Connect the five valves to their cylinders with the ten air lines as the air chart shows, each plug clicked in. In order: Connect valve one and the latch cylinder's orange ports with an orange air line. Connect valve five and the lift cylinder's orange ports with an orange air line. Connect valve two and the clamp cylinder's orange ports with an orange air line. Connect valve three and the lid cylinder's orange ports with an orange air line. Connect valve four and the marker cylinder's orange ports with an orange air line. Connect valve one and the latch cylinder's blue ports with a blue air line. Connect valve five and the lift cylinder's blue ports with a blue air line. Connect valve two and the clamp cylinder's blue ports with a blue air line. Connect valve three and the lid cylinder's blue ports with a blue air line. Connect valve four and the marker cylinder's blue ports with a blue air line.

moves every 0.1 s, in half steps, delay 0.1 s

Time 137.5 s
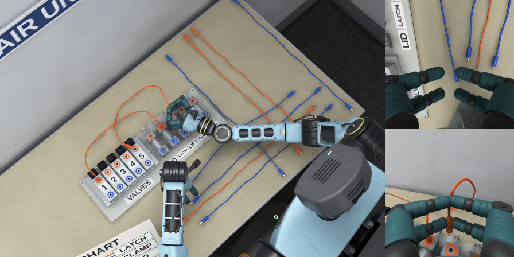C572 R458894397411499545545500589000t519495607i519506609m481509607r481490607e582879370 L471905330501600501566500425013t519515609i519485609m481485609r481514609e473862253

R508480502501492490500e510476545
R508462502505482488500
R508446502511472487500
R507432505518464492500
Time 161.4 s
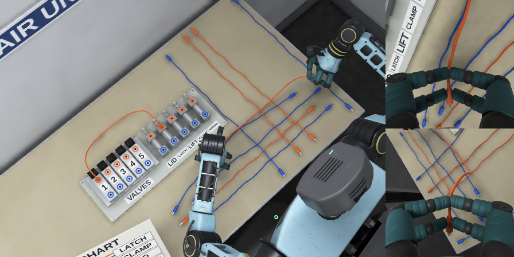C572 R580879413457583464493537593000t519495607i519506609m481509607r481490607e654848377 L498912356501600508595502470000t519505607i519494608m481490608r481510608e488870276

R429458518503522521500 L426386492543486494500
R429464518503522526500 L428402495547486494500
R430468519505522532500 L430416499548486495500
R430474519506522534500e491516501 L431426500548486495500
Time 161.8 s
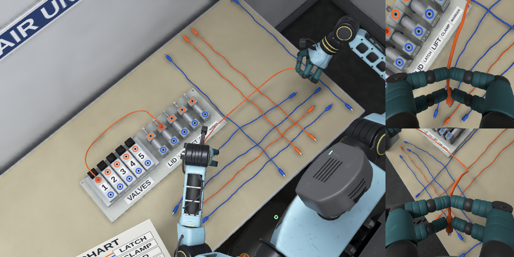C572 R569872417445578471501535594000t519495607i519506609m481509607r481490607e652848380 L486894355502595531598505479000t519505607i519494608m481490608r481510608e482869266

R430476522504522535500 L428428502548484495500
R421480527499524535500 L422428505547480494500
R413480534496526537500 L414426508543474491500
R405482543490530535500 L407426514538468490500
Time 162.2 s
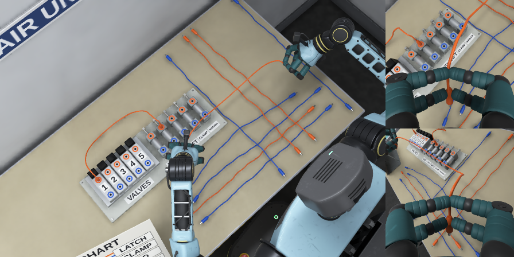C572 R557868421429567480506534594000t519495607i519506609m481509607r481490607e650850381 L475882357501583556599506489000t519505607i519494608m481490608r481510608e481870258

R396484553486530536500 L397426522534464487500
R390482561483528535500 L393432534529464486500e485482527
R386482566482524533500 L391442547525464483500e484476544
R379482563484520532500 L401456564521466484500
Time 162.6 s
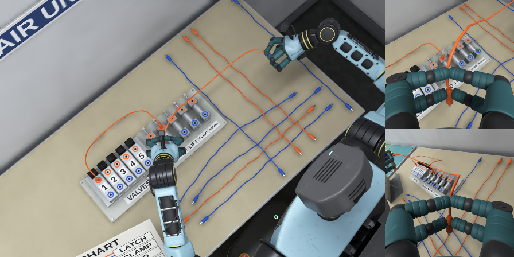C572 R539865429415551487512543590000t519495607i519506608m481509607r481490607e643851387 L459869361495571570600499508000t519505607i519494607m481490608r481510608e479869258

R375482556487516530500 L415470581521468484500
R368486539492512530500 L439482595522472485500
R363490519498508529500 L460492604525476488500
R358498498505506529500 L479500604527478491500
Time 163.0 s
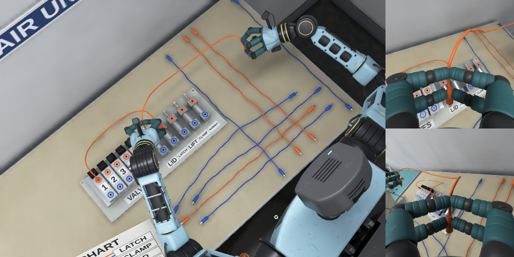C572 R519863439407535492512552584000t519495607i519506608m481509607r481490607e628855395 L444864373489564576596487525000t519505607i519494607m481490608r481510608e478864269

R357506483513504527500 L490510598530480496500
R361518467523504528500 L494522582534480506500
R369530453532506528500 L495532563536480514500
R385546432537512525500 L495546531535476521500
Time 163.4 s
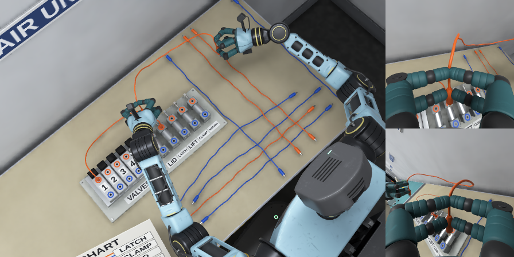C572 R496863439402521494506550587000t519495608i519506608m481509607r481490607e609863394 L440865390482552584592479533000t519505607i519494607m481490608r481510608e482863280

R401556416540518521500 L498556501534476527500
R418566402541524516500 L499564475532476532500
R432568394540528514500t500512490 L500568456529478534500
R441574393538532510500 L494574441524480534500
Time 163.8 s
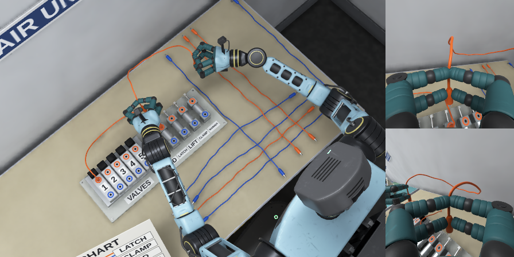C572 R479871428400508505508531595000t519495608i519506608m481509607r481490607e599873385 L438872394466532588590484541000t519505607i519494607m481490608r481510608e491872278

R446576395537534509500 L487578434522480534500
R444582398534538503500i500482482 L476584426518480531500
R443586401531540501500 L467588422514480529500
R443584408524540498500e425520389 L459584424509482525500
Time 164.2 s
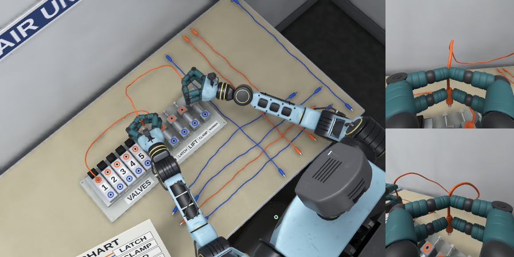C572 R469884413403500524524512596000t519495608i519506608m481509607r481490607e593881370 L436884384452513586587495549000t519505607i519494607m481490608r481510608e501880270

R446578418520534498500e426504420 L457578430506482519500
R456562435512524497500e438494453 L465562447505488513500
R470544455t500511490i500483484m500484486r500516486e456492479 L475544464
R485524474r500515487e474492494 L485524478
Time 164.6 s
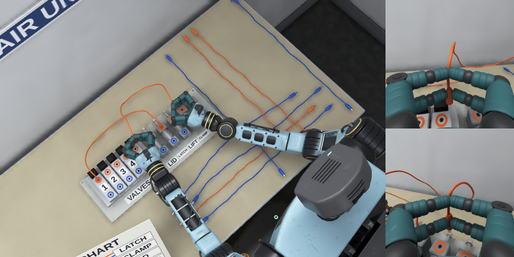C572 R460896400410497543543500590000t519495608i519506608m481508607r481491607e582883356 L429897372443503582582502557000t519505607i519494607m481490608r481510608e505882266

Ri500482483m500484486r500516486e486496499
R500502496500500500500t500512490 L500502496
R502500499t500512489i500482482m500484485r500517485
hold
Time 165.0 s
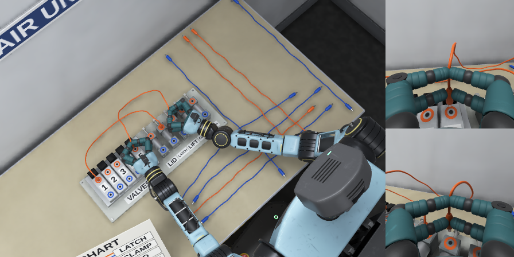C572 R458900397411497545545499589000t519495608i519506608m481508607r481491607e580882355 L426900370442502581581503558000t519505607i519494607m481490608r481510608e504882265

Rr500517484
hold
hold
hold
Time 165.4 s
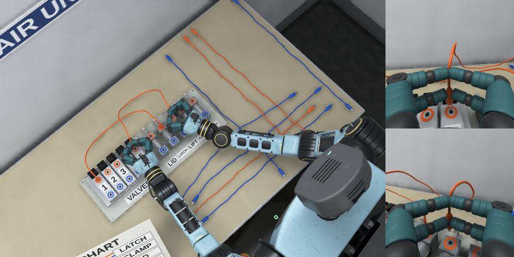C572 R458900397411497545545499589000t519495608i519506608m481508607r481491608e579882355 L426900370442502581581503558000t519505607i519494607m481490608r481510608e504882265

R504498500 L505498501
hold
hold
hold
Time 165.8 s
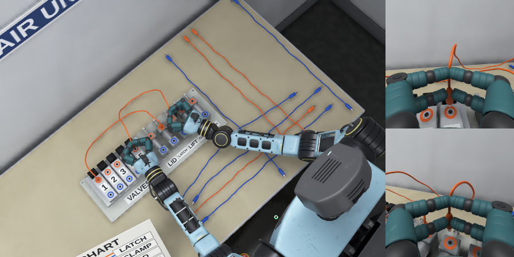C572 R458900397411497545545499589000t519495608i519506608m481508607r481491608e580882355 L427900370442502581581503558000t519505607i519494607m481490608r481510608e504882265

hold
hold
hold
hold
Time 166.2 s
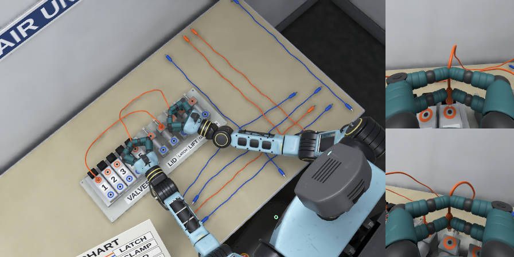C572 R458900397411497545545499589000t519495608i519506608m481508607r481490608e580882355 L427900370442502581581503558000t519505607i519494607m481490608r481510608e504882265

R503500498
R506504499499500498500 L502502499
R508508498498500497500 L502504499
R510510497495500496500 L503506498
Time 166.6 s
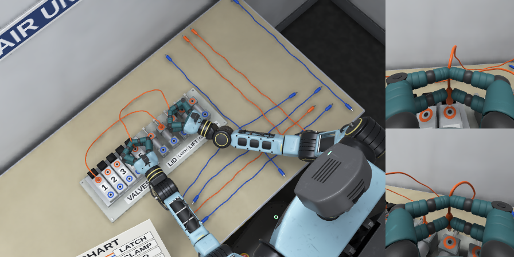C572 R458900397411497545545499589000t519495608i519506608m481508607r481490608e580883355 L427900370442502581581503558000t519505607i519494607m481490608r481510608e504882265

R510512497494500494500 L503508498
R508514498 L503510498
R506514499 L502512499
R503516498 L502514499
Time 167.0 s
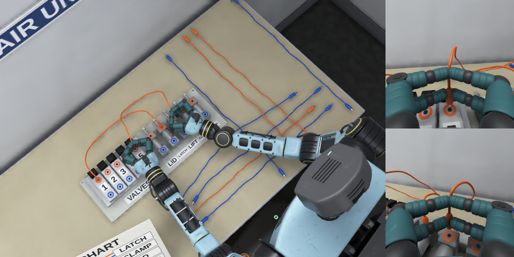C572 R459902397411501545545500589000t519495608i519506608m481508607r481490609e581883353 L427902370442502581581503558000t519505607i519494607m481490608r481510608e504882266

R502514499 L503514501
R500512500 L503512501
R500510500 L500510500
R502506499 L500506500
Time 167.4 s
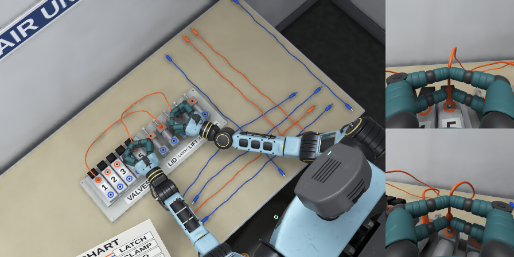C572 R459905397411501545545500589000t519495608i519506608m481508607r481490609e580883355 L427904370442502581581503558000t519505607i519494607m481490608r481510608e504882266

Ri500481482m500489491r500513488 L500506500t500488490m500516486
Rt500513489m500488491
hold
Li500518484m500512490r500488491
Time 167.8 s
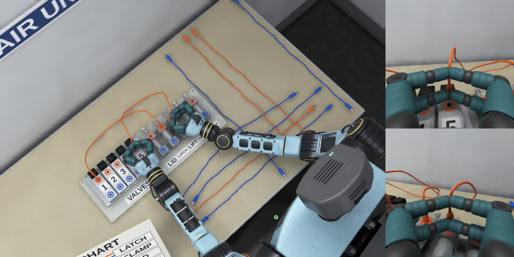C572 R460905397411501545545500589000t519495608i519505608m481504604r481494605e580883355 L427905370442502581581503558000t519505608i519494607m481495604r481504604e503881267

hold
hold
Lm500513489r500488490
L502498499i500518483r500488489
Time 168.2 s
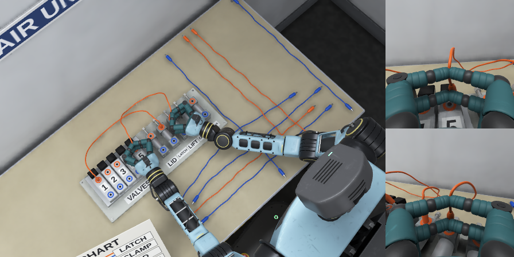C572 R459905397411501545545500589000t519495608i519506608m481504604r481494606e580883355 L427905370442502581581503558000t519505608i519494607m481494605r481504605e503881267

R502496499 L502494499
R502492499 L502490496
R505488497 L505484493
R507486496 L509484488
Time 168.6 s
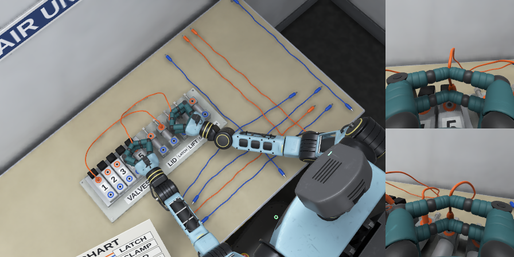C572 R459905397411501545545500589000t519495608i519506608m481504604r481494606e580883355 L427905370442502581581503558000t519505608i519494608m481495605r481504605e503882267

R509486495 L513486486
R509490495 L513490486
R507494496
hold
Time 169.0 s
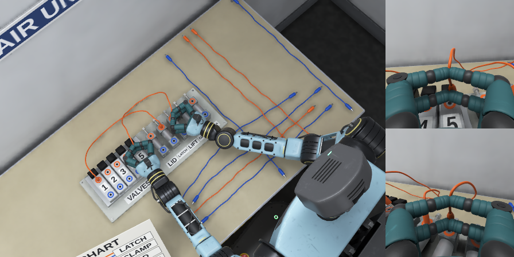C572 R460904396411501545545500589000t519495608i519506608m481504604r481494606e582884353 L428903368442502581581503558000t519505608i519494608m481495605r481504605e505883264

hold
hold
hold
hold
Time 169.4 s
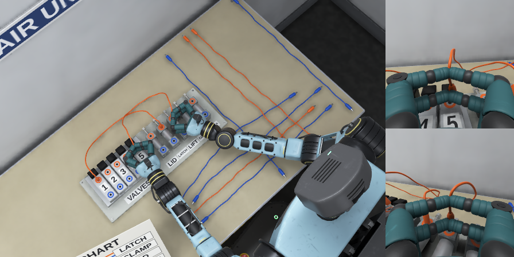C572 R460903396411501545545500589000t519495608i519506608m481504604r481494606e582884353 L428903368442502581581503558000t519505608i519494608m481495605r481504605e505883263

hold
hold
R502498496499500498500 L499500498496502500500
R502500496498500497500 L497502495489502502500
R503500494 L495502491485500502500
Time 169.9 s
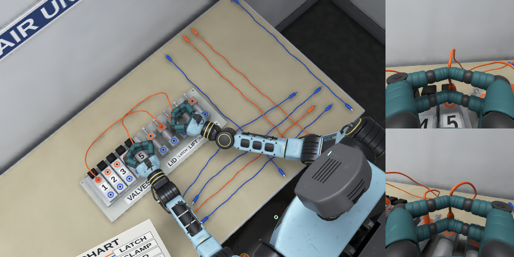C572 R461903396411502545545500589000t519495608i519506608m481504604r481494606e582884352 L428903368442502581581503558000t519505608i519494608m481495605r481504605e505883263

R503502494498500497500 L495502491485500502500
R504502495498500497500 L496502493489500502500
R502502496 L498502497494500501500
L499502498496500500500
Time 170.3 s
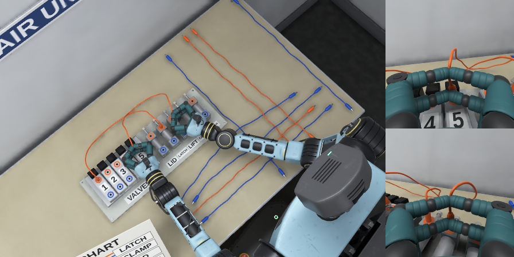C572 R461904395411504545545500589000t519495608i519506608m481504604r481494606e582884349 L427904367442508581582508557000t519505608i519494608m481495605r481504605e504883262

hold
hold
hold
hold
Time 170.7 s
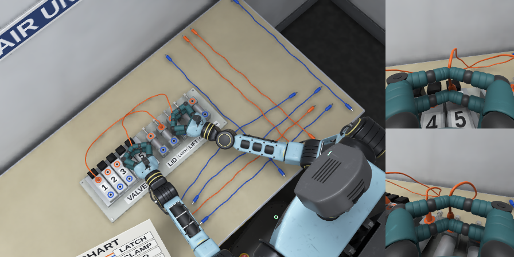C572 R461904395411505545545500589000t519495608i519506608m481504604r481494606e582884349 L427904367442509581582509557000t519505608i519494608m481495605r481504605e504883262

Re502500511
Re506498527
Re508496542
Re508494553
R503500501499500498500e505494545 L503500501498500501500
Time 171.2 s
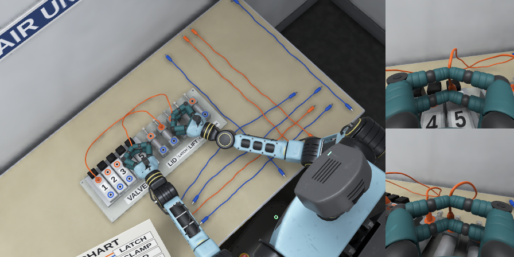C572 R461904395411505545545500589000t519495608i519506608m481504604r481494606e582884352 L427904366442509581582509557000t519505608i519494608m481495605r481504605e504883262

R501502502495498496500e501496525 L503502501496500500500
R499504503493498492500e495498503 L502504503491500501500
R497506502492500491500 L502504503489500502500
R497506502491500489500 L503504505487500501500
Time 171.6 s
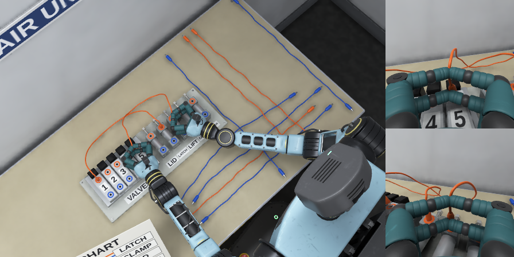C572 R461905395411507544545501590000t519495608i519506608m481504604r481494606e583883357 L427905367442511581582511557000t519505608i519494608m481495605r481504605e504883262

R498504504490500487500 L503504505485500502500
R498502504490500487500 L501504506484500500500
R497504502491500489500 L501504506484500500500
R497506502492500491500 L501504506487500501500
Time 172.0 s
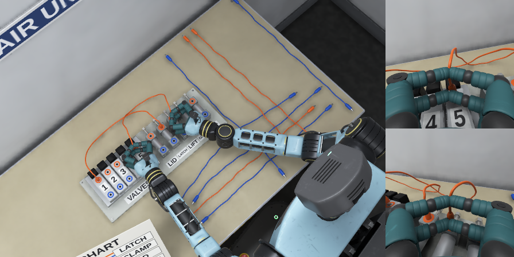C572 R460906396411515544545503589000t519495608i519506608m481504604r481494606e582883355 L427906368442517580581516556000t519505608i519494607m481495605r481504605e504883263

R497506502493500492500 L502506503491500501500
L501504502494500501500
R501504502
hold
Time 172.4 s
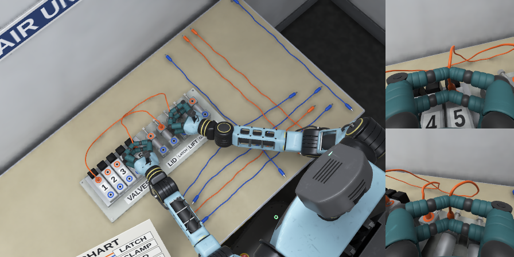C572 R459906396412521543545504589000t519495608i519506608m481504604r481494606e582882359 L427906368442522578581520555000t519505608i519494607m481494605r481504605e504882264

hold
hold
hold
hold
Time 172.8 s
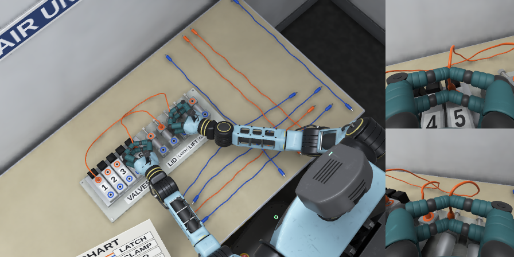C572 R459907396412521543545504589000t519495608i519506608m481504604r481494606e582882360 L427906369442522578581520554000t519505608i519494607m481494605r481504605e504882264

R500504500 L503504501
R500506500 L502506503
R500508500t500512489i500481482r500513488 L502508503
R500508500t500512490i500482483m500489492r500513489 L502510503
Rt500512489i500481482m500489491r500513488
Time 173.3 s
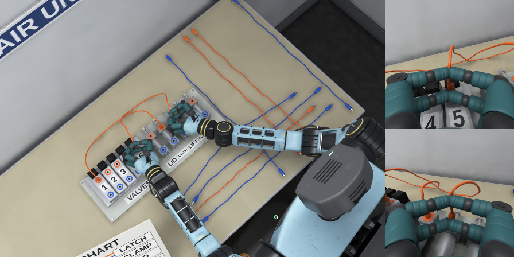C572 R459907396412521543545504589000t519495608i519506609m481504604r481494606e581882360 L427907369442522578581520554000t519505608i519494607m481494605r481504605e504882265

Rt500513489 Lt500488490i500517485m500512490r500489490
R501504502i500481481m500488490r500514487 Lt500490492i500514488m500509492r500491493
R501504502 Lt500490493i500514489m500509493r500492494
hold
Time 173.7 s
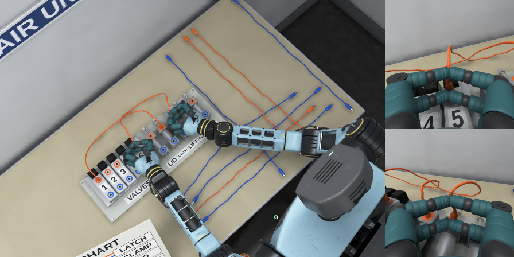C572 R459908396412521543545504589000t519495608i519506609m481504604r481494606e581882359 L427907369442522578581520554000t519505608i519494608m481494605r481504605e504882266

Lt500490492i500515488m500510492r500491492
Lt500489491i500516486m500511491r500490491
hold
Li500517485m500512490r500489490
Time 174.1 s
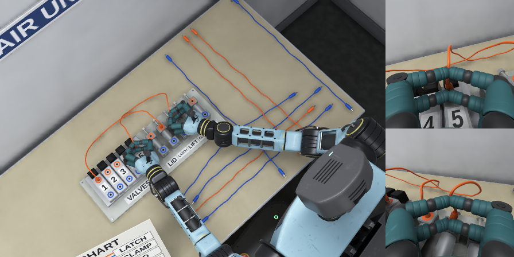C572 R459908396412522543545504589000t519495608i519506609m481504604r481494606e581882359 L428907369442522578581520554000t519505608i519494608m481494606r481504605e504882265

Lt500488490
Lt500491492i500514488m500509492r500491493
R500500500 L499502498t500500497i500504495m500501498r500500499
R500498500 L499500498t500508500i500494500m500493503r500508503
R500496500 L499498498t500510501i500491502m500491504r500510504
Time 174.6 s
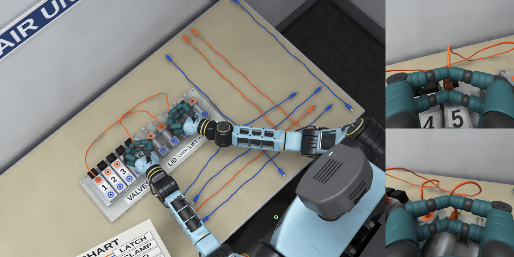C572 R459908396412522543545504589000t519495608i519506609m481504604r481494606e581882359 L428907369442522578581520554000t519505608i519494608m481494606r481505605e504882265

Lt500509502i500490502
R503496501 L501498497t500504501i500492502
Li500494501
Li500499500
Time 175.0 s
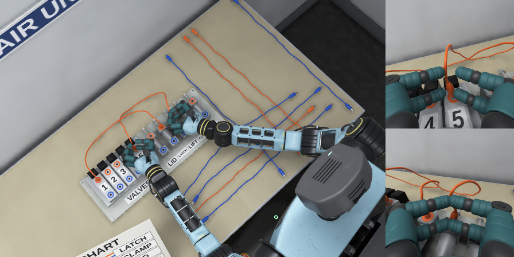C572 R459907397412522543545504589000t519495608i519506609m481504604r481494606e581882359 L427907369442523578581520554014t519515609i519485609m481486609r481514609e504882265

R502498499i500481482 Li500502500
Rt500510491i500484486m500492494r500510491
Rt500508494i500488490m500495497r500506495
Rt500507496i500490493m500497499r500505497
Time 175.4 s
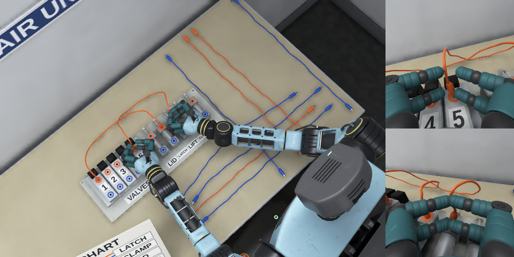C572 R459907397412522543545504589000t519495608i519506609m481504604r481494606e581882360 L427907369442522578581520554014t519515609i519485609m481485609r481515609e504882265

hold
Rt500507495
Rt500508494i500487490m500495497r500507494
Rt500509492i500485488m500493495r500509492
Rt500511491i500484485m500491493r500511490
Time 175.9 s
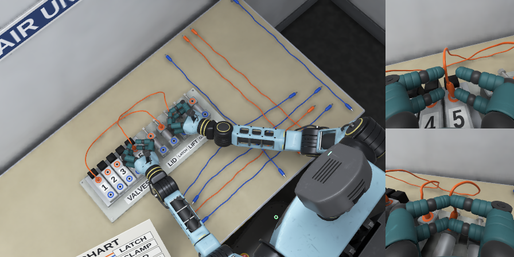C572 R459907397412521543545504589000t519495609i519506610m481504605r481493607e581882360 L427907369442522578581520555013t519515609i519485609m481485609r481515609e504882265

Rt500512490i500482484m500489492r500513489
Rt500511491i500484486m500491494r500511491 L500498500503500498500
Rt500510492i500485487m500493495r500509492 L498496501506498494500
Rt500507495i500489492m500496499r500505496 L494496506514498488500
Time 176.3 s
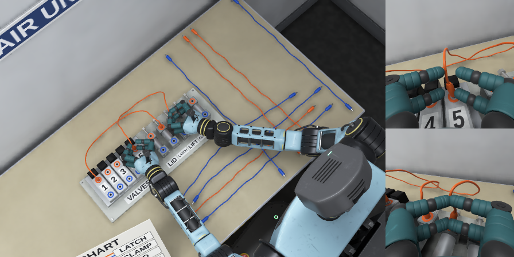C572 R459907397412521543545504589000t519496609i519506609m481504605r481494607e581882360 L427907369442522578581520555013t519515609i519485609m481485609r481515609e504882265

L491496508522496483500
Rm500496498 L492496509524496482500
Rt500509493i500487489m500494496r500508494 L493496508521498484500
Rt500510492i500485487m500492494r500510492 L497498506514498488500
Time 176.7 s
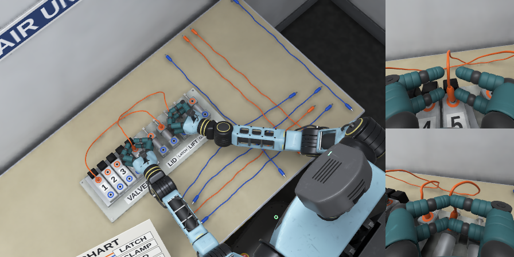C572 R459907397412522543545504589000t519495609i519506610m481504605r481493607e581882360 L426907370442519579582508557013t519515609i519485609m481485609r481515609e503882266

Rt500511491i500483485m500491493r500512490
Rt500512489i500482483m500489491r500513488 L500498500503500498500
Rt500513487i500480480m500488489r500515486
Rt500513489i500481482m500489491r500514488
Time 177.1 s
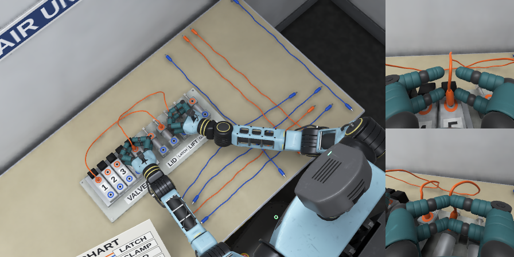C572 R459907397412522543545504589000t519495609i519506610m481504605r481494607e581882360 L425906371443517580581500558013t519515609i519485609m481485609r481515609e502881267

Rt500510492i500485487m500492495r500510492 L502498499
Rt500508494i500488491m500496498r500506495 Lt500495500i500505500m500505500r500495500
Rt500509493i500487489m500494496r500508493
Rt500510492i500485487m500492495r500510492 Lt500495500i500505500m500505500r500495500
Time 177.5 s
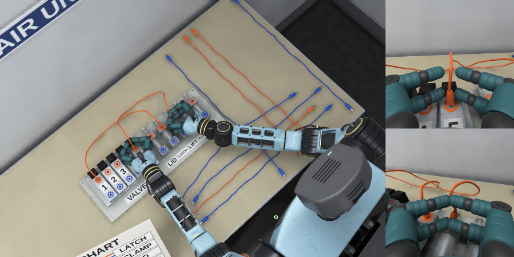C572 R459907397412521543545504589000t519495609i519506610m481504605r481494607e581882360 L425906371443517580581500558012t519514609i519486609m481486609r481514609e501881267

Rt500511491i500483485m500491493r500512490 Lt500495500i500505500m500500499r500501499
Rt500509493i500487489m500494496r500508493 Lt500495500i500505500m500500499r500501499
Rt500508494i500488491m500496498r500506495 Lt500495500i500505500
Ri500487490m500495497r500507494 Lt500497497i500505496m500506496r500494496
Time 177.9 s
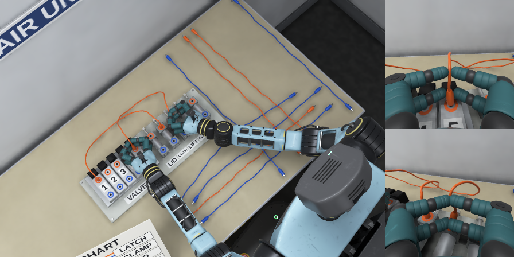C572 R459907397412521543545504589000t519495609i519506610m481504605r481494607e581882360 L425906371443517580581500558001t519508610i519491610m481487610r481513610e501881267

Rt500510492i500486488m500493495r500509492 Lt500491492i500513489m500514490r500485490
Rt500511491i500484486m500491494r500511491 Lt500487487i500520481m500520483r500480483
Rt500512490i500482484m500490492r500513489 Lt500486487i500520480m500520482r500479482
Rt500513488i500481481m500488490r500514486 Lr500480482
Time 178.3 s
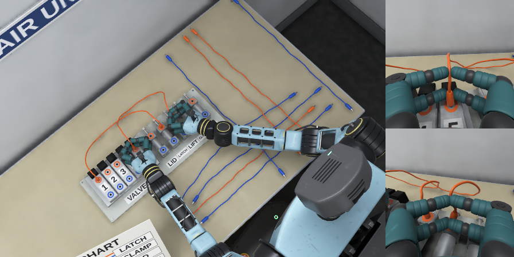C572 R459907397412522543545504589000t519495609i519506610m481504605r481493607e581882360 L425906371443517580581500558000t519508609i519492609m481490609r481511609e501881267

Rt500514487i500479479m500487489r500516485 Li500519482
hold
hold
L503496498
hold
